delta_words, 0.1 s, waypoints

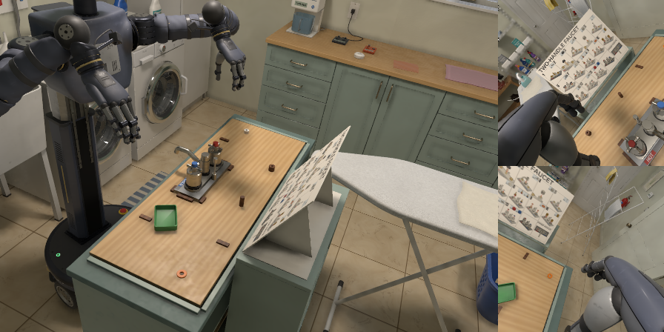R -250 516 827, 0 100 0, 83 0 -55, 96, tips 15 -12 123, 21 106 124, 4 106 125, -13 107 122, -28 104 102. L -3 560 1249, 0 100 0, -73 0 69, 71, tips 15 -4 124, 24 -89 125, 6 -91 125, -10 -40 66, -22 -39 60. Base. Camera 1774, 7 58 81, 99 -12 0

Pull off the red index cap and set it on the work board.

R right 0 L left 8 down 81 near 8 cw 9 close 35t500482500i500519500m500520500r500500500l500500501 B501500500
